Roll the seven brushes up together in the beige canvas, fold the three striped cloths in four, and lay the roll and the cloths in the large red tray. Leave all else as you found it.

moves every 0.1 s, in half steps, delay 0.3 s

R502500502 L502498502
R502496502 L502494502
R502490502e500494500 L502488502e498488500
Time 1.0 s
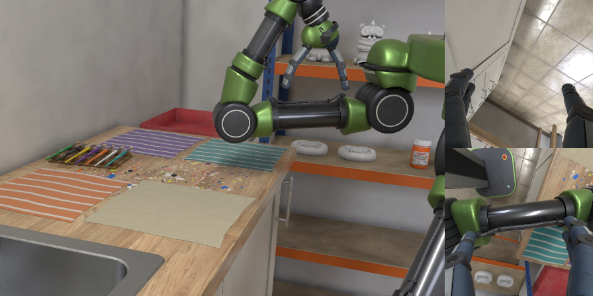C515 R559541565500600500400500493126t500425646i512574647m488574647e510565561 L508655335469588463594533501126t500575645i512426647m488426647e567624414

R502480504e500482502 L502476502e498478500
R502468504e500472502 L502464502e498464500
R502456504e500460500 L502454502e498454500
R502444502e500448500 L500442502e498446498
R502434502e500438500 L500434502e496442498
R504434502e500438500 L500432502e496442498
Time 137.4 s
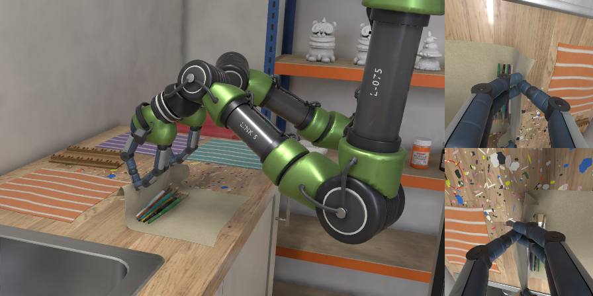C515 R476582528476597507592525471000t500495644i512500645m488503646e585565528 L463582487476597507408475529000t500506646i512497647m488496647e553565426

R522510495503500510500 L522510493503500510500t500480489
R522512495503500510500 L520512495503500510500
R522512495503500510500 L520514493503500510500
R522514493503500510500 L520514493505500510500
R520514493503500510500 L520514493503500510500
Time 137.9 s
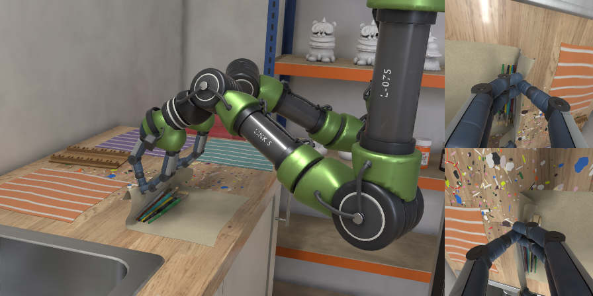C515 R479584526471595509591531472000t500495644i512500645m488503646e591565528 L467584486470595509409469529000t500506646i512497647m488496647e558565421

R520516495503500510500 L518516495503500510500
R520516495503500510500 L518516495503500510500
R518518495503500510500 L516518495503500508500
R516518495503500508500 L516518495503500508500
R514520497503500508500 L514518495503500508500
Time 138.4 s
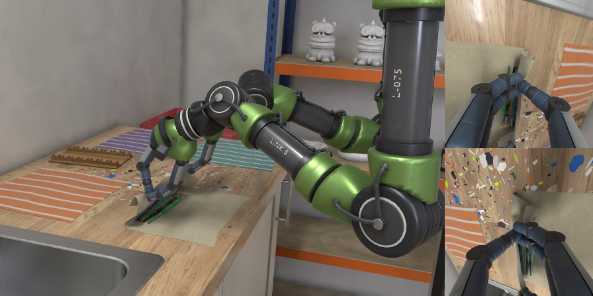C515 R483587525464593511588538472000t500495644i512500645m488503646e600564530 L470587485464593511412462528000t500506646i512497647m488496647e563564415

R514520497505500508500 L514520495503500510500
R514520495503500508500 L512520495503500508500
R514520497503500508500 L512522495503500508500
R512522497502500506500 L510520497502500506500
R510520497502500506500 L508520497502500506500
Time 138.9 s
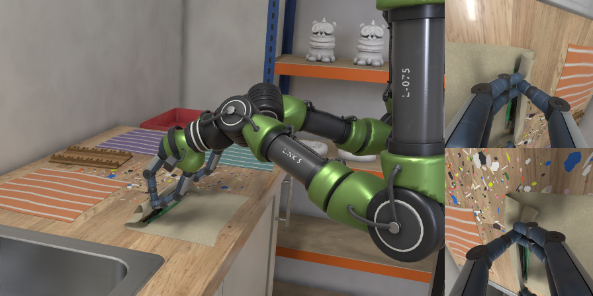C515 R486591524459590513586543473000t500495644i512500645m488503646e606563532 L472591485458590513414457527000t500506646i512497647m488496647e567563410

R508518497 L506518498
R506514500500500504500 L504514498502500504500
hold
R502502500
hold
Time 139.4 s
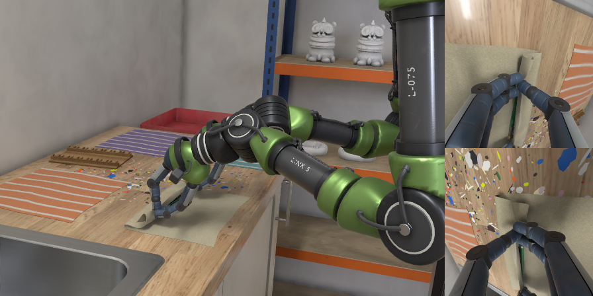C515 R487595524455588514584547474000t500495644i512500645m488503646e610563534 L474595484455588514416453526000t500506646i512497647m488496647e570562407

hold
hold
hold
hold
hold
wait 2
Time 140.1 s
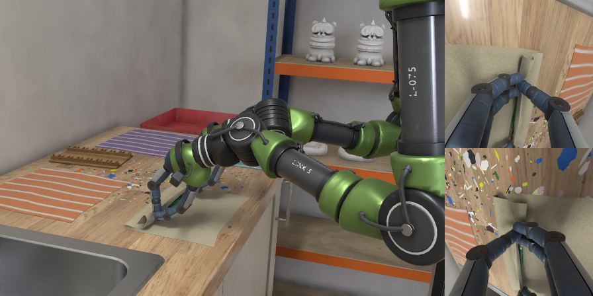C515 R487596524454588514584548474000t500495644i512500645m488503646e611562534 L474596484454588515416452526000t500506646i512497647m488496647e570562406

hold
hold
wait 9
Rt500514492i500491495m500488493 Lt500482490i500514493m500515492
Rt500504497i500500498m500497497 Lt500493495i500504497m500505496
Rt500492501i500512501m500509500 Lt500507499i500492499m500492499
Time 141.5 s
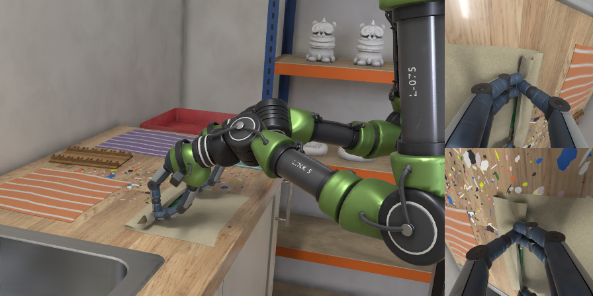C515 R487596524454588514584548474000t500495644i512500645m488503646e611562534 L474596484454588515416452526000t500506646i512497647m488496647e570562406

Rt500487502i500515502m500513501 Lt500512500i500486500m500487500
Rt500485503i500514502m500514501 Lt500514501i500485500m500486500
Rt500491501m500509500 Lt500509501i500490501m500491501
Rt500497500m500503500 Lt500503500i500496500
Lm500499500
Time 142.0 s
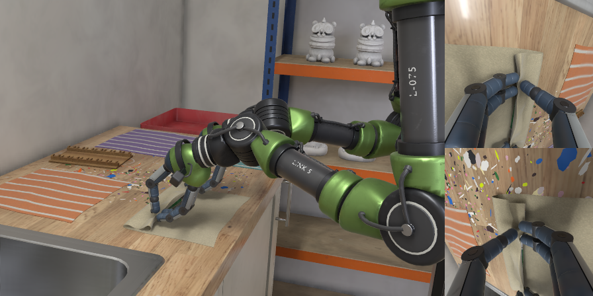C515 R488596524454588514584548474007t500487645i512511646m488512646e611562534 L474596484454588514416452526007t500513645i512489646m488489646e570562406

Li500501500
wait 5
L500500498
hold
hold
hold
R504496498500500498500t500497500i500504500m500504500 L506496500498500498500t500503500i500496500m500497500
R508494497500500496500 L510492497498500496500
R516486495497500492500i500503500m500503500 L518486495497500492500
R524480492497500488500 L524480492497500488500
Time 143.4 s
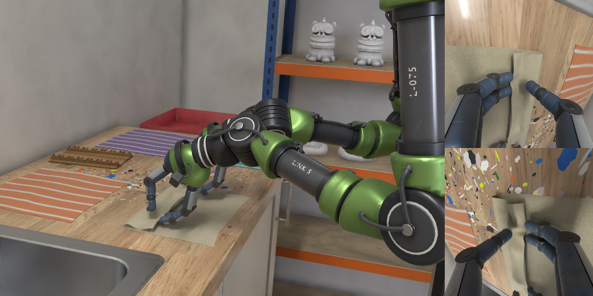C515 R487596524454588514584548474018t500481645i512517647m488517647e611562534 L474596484454588515416452526018t500518645i512483646m488483646e570562406

R527474490495500484500 L528476492495500484500
R529472490495500482500 L530472492495500480500
R527472490493500480500 L530472492493500480500
R528472492493500478500 L530472492493500478500
R527476490492500476500 L531476490492500476500
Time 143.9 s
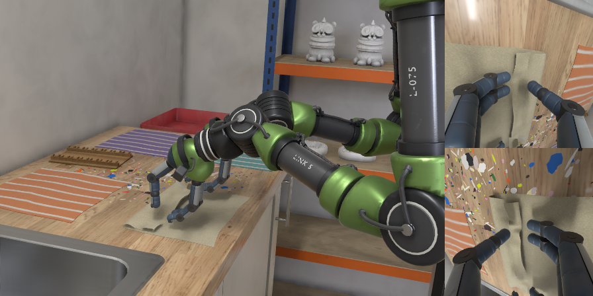C515 R491593523460591513587542473025t500478645i512520647m488520647e611562534 L477593483460591513414458527025t500521645i512479646m488480647e570562406

R531482490492500472500 L533482490492500474500
R533490490492500470500 L535488490492500472500
R535494490490500471500 L535494490490500471500
R537496489490500469500 L535496490490500469500
R535498488490498469500 L535498488490500469500
